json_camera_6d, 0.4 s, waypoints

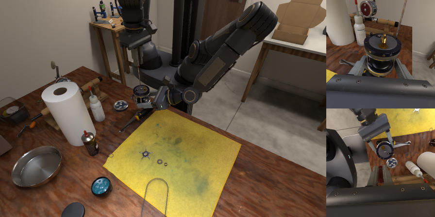R -97 -183 702, 1 72 69, -61 55 -57, 11. L -88 -38 799, -90 8 42, 27 -66 70, 69. Base. Camera 594, 0 -73 -69
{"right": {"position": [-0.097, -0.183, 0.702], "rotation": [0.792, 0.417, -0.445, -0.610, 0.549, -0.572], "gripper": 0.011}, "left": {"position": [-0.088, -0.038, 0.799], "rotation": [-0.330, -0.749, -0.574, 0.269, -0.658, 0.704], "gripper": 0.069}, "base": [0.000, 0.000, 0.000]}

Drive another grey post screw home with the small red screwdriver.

{"right": {"position": [-0.099, -0.183, 0.700], "rotation": [0.148, 0.681, -0.717, -0.989, 0.106, -0.103], "gripper": 0.000}, "left": {"position": [-0.088, -0.039, 0.798], "rotation": [-0.324, -0.748, -0.580, 0.269, -0.660, 0.701], "gripper": 0.059}, "base": [0.000, 0.000, 0.000]}
